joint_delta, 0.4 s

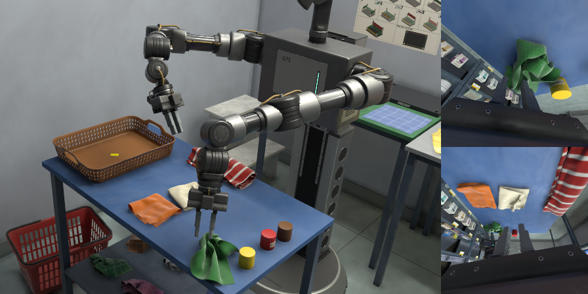R joints 94 43 -84 99 -66 20 52, 559 -178 211, 5 57 -82, -98 -13 -15, 18. L joints 87 -12 -115 13 -70 1 -21, 754 154 72, 34 23 -91, -63 77 -4, 28. Torso joints 703. Base. Camera 1591 918 947, -67 -58 -47, -68 73 7

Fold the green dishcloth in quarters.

R500501500500500500500500 L489481186542622744691500 B500500500
